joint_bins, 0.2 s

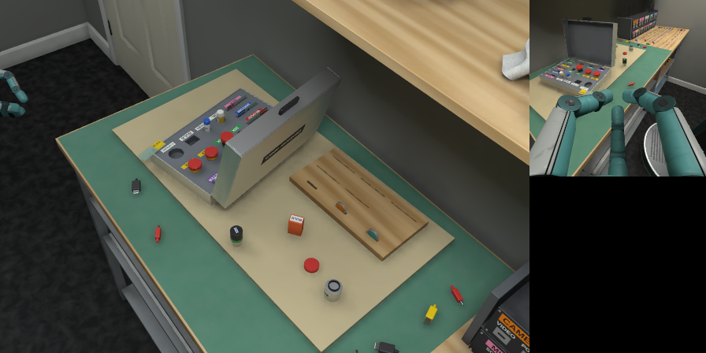R joints -70 47 36 -94 -108 -140, 395 298 1120, 31 -90 -29, -85 -13 -50, 16, tips 0 -16 153, 14 8 153, -14 8 153. Torso joints 789. Base. Camera -43 -642 1900, 55 37 -75, 57 -82 1

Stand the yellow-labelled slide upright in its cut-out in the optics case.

127 127 131 127 127 126 29 128 128 128 128 128 128 128 128 128 128 169 128 127
